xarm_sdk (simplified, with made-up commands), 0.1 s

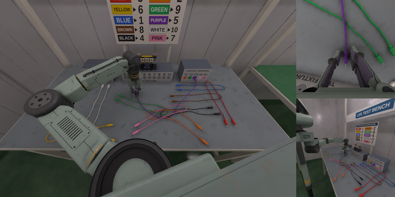R 680 -86 20, 0 0 -100, 0 100 0, 27. Base. Head -18 52. Camera 227 -23 528, 59 -19 -79, -31 -95 0
arm.set_servo_cartesian([679.9, -85.6, 19.7, 180.0, -0.1, 179.8])
arm.set_gripper_position(190)
base.move(0.0, 0.0, 0.0)
head.move(-18.1, 51.9)

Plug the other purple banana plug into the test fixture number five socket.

arm.set_gripper_position(0)
